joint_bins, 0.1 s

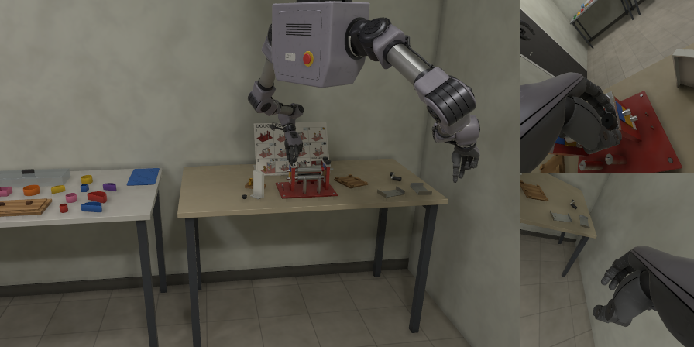R joints -45 62 126 27 -32 25, 321 -385 312, 0 0 -100, 94 34 0, 36, tips 15 21 125, 23 72 126, 5 72 125, -11 40 66, -27 38 59. L joints 2 36 70 68 -96 -122, 300 460 161, 0 1 -100, 31 95 1, 33, tips 17 -23 124, 23 -70 125, 5 -71 125, -12 -41 59, -27 -39 53. Torso joints 762. Base. Camera -1059 -1082 822, 57 75 -34, 80 -60 0

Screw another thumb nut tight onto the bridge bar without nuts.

128 128 128 128 128 128 95 128 128 128 128 128 128 128 128 128 128 128 128 128 128 128 118 133 136 138 146 148 93 128 127 128 128 128 128 128 128 128 128 128 129 128 128 129 128 128 128 128
